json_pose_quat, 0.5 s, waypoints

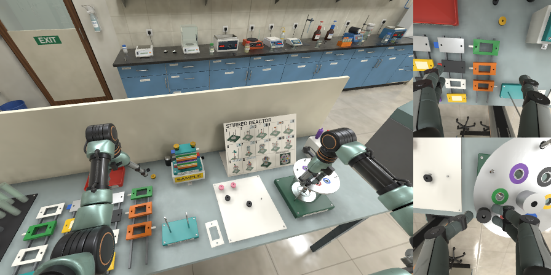R 431 -510 192, 0 0 -100, 15 -99 0, 32, tips 0 -24 146, 12 24 147, -12 25 146. L 603 217 203, 0 0 -100, 0 -100 0, 126, tips 0 75 145, 12 -74 147, -12 -74 147. Base. Head -12 42. Camera 135 -20 795, 72 -16 -67, -21 -98 0
{"right": {"position": [0.431, -0.510, 0.192], "rotation": [0.002, -0.997, -0.077, -0.001], "gripper": 0.032, "thumb": [0.000, -0.024, 0.146], "index": [0.012, 0.024, 0.147], "middle": [-0.012, 0.025, 0.146]}, "left": {"position": [0.603, 0.217, 0.203], "rotation": [0.001, 1.000, 0.000, 0.002], "gripper": 0.126, "thumb": [0.000, 0.075, 0.145], "index": [0.012, -0.074, 0.147], "middle": [-0.012, -0.074, 0.147]}, "base": [0.000, 0.000, 0.000], "head": [-0.216, 0.737]}

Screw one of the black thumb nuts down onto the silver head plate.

{"right": {"position": [0.428, -0.512, 0.192], "rotation": [0.001, -0.793, -0.609, -0.005], "middle": [-0.012, 0.024, 0.146]}, "left": {"position": [0.603, 0.218, 0.202], "rotation": [-0.001, 1.000, 0.000, -0.001]}, "base": [0.000, 0.001, 0.000]}
